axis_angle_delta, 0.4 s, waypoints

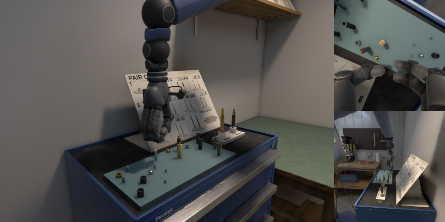R 716 -62 78, -1 -1 -100, -23 97 -1, 18, tips 0 -21 159, 15 20 160, -15 19 160. Base. Camera 304 400 312, 62 -75 -23, -77 -63 -2

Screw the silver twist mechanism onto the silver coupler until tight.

position: 0.7 2.4 -1.6; rotation: 0.23 -0.45 0.86 1.4; thumb: 0.0 0.0 0.0; index: 0.0 0.0 0.0; middle: 0.0 0.0 0.0
base: 0.0 0.0 0.0
